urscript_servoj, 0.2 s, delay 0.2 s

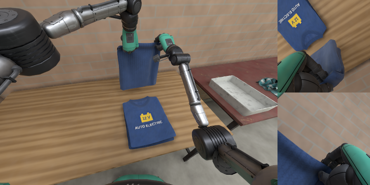R joints 40 5 -12 85 20 -26 -5, 721 -106 406, 82 24 -53, 51 14 85, 0, tips 16 45 121, 21 62 127, 1 57 127, -13 48 122, -28 50 109. L joints 106 7 -93 50 82 -86 -122, 671 76 414, 83 24 -51, 49 14 86, 2, tips 18 -33 125, 21 -50 126, 2 -49 125, -13 -48 122, -28 -48 109. Torso joints 341. Base. Head 0 42. Camera 101 0 622, 72 0 -70, 0 -100 0
servoj([0.7063, 0.0928, -0.2038, 1.4871, 0.3482, -0.4611, -0.0888]) # right
rq_move(255) # right
set_thumb([0.016, 0.045, 0.121]) # right
set_index([0.021, 0.062, 0.127]) # right
set_middle([0.001, 0.057, 0.127]) # right
set_ring([-0.013, 0.048, 0.122]) # right
set_little([-0.028, 0.050, 0.109]) # right
servoj([1.8535, 0.1249, -1.6292, 0.8643, 1.4359, -1.5013, -2.1269]) # left
rq_move(250) # left
set_thumb([0.018, -0.033, 0.125]) # left
set_index([0.021, -0.050, 0.126]) # left
set_middle([0.002, -0.049, 0.125]) # left
set_ring([-0.013, -0.048, 0.122]) # left
set_little([-0.028, -0.048, 0.109]) # left
set_torso([0.341])
set_base([0.000, 0.000, 0.0000])
set_head([-0.0012, 0.7335])

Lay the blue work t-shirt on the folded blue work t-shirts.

servoj([0.6931, 0.0651, -0.2035, 1.4787, 0.2609, -0.4133, -0.0340]) # right
set_thumb([0.020, 0.075, 0.104]) # right
set_index([0.019, 0.032, 0.114]) # right
set_middle([0.005, 0.042, 0.119]) # right
set_ring([-0.012, 0.048, 0.121]) # right
servoj([1.8508, 0.1477, -1.6384, 0.8888, 1.4151, -1.4711, -2.1503]) # left
rq_move(255) # left
set_thumb([0.021, -0.078, 0.102]) # left
set_index([0.018, -0.026, 0.112]) # left
set_middle([0.005, -0.039, 0.119]) # left
set_base([0.000, 0.000, -0.0002])
